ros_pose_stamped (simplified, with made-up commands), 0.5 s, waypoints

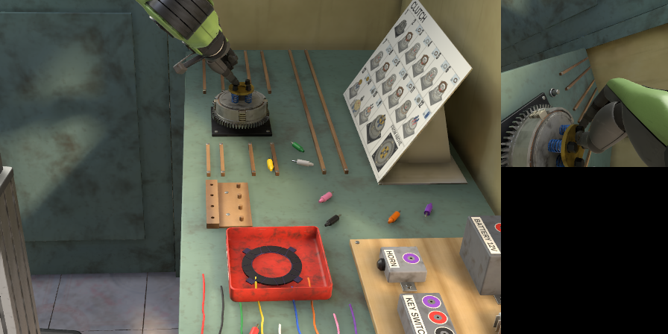R 377 -503 106, 22 -54 -81, 95 32 3, 0, tips 15 37 123, 16 57 124, 7 43 71, -10 40 63. Base. Camera -1148 -604 814, 85 3 -53, 5 -100 3
pose: {position: {x: 0.3773, y: -0.5031, z: 0.1062}, orientation: {x: 0.557, y: 0.772, z: -0.165, w: 0.259}}
gripper: {position: 0.0000}
thumb: {thumb_x: 0.0150, thumb_y: 0.0366, thumb_z: 0.1233}
index: {index_x: 0.0164, index_y: 0.0567, index_z: 0.1242}
middle: {middle_x: 0.0067, middle_y: 0.0434, middle_z: 0.0715}
ring: {ring_x: -0.0100, ring_y: 0.0402, ring_z: 0.0631}
base: {forward: 0.0000, left: 0.0000, turn_left: 0.000}

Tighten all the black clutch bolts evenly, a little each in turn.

pose: {position: {x: 0.3794, y: -0.5047, z: 0.1074}, orientation: {x: 0.858, y: 0.483, z: -0.141, w: 0.104}}
thumb: {thumb_x: 0.0175, thumb_y: 0.0528, thumb_z: 0.1173}
index: {index_x: 0.0185, index_y: 0.0415, index_z: 0.1182}
middle: {middle_x: 0.0067, middle_y: 0.0435, middle_z: 0.0658}
ring: {ring_x: -0.0100, ring_y: 0.0404, ring_z: 0.0584}
base: {forward: -0.0001, left: 0.0000, turn_left: 0.000}
